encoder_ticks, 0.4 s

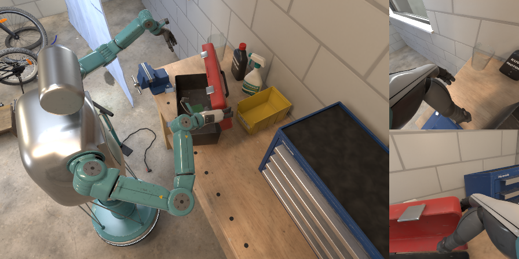R joints 69 38 -62 115 15 -72 122, 602 -109 1150, 57 59 -57, 78 -60 16, 83, tips 15 -3 125, 21 94 125, 4 97 126. L joints 60 45 -20 82 42 -94 80, 609 412 1105, 29 -49 -82, -48 -82 31, 84, tips 15 3 124, 21 -96 125, 4 -96 125. Torso joints 357. Camera 215 -677 2027, 24 49 -84, 90 -43 0
2830,2486,1339,3354,2217,1224,3437,83,15,-3,125,21,94,125,4,97,126,2731,2555,1815,2977,2525,984,2962,84,15,3,124,21,-96,125,4,-96,125,357

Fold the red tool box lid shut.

2783,2555,1305,3426,2126,1358,3374,84,15,-3,125,21,96,125,4,96,126,2730,2554,1814,2978,2523,983,2965,84,15,2,125,21,-96,125,4,-96,125,357
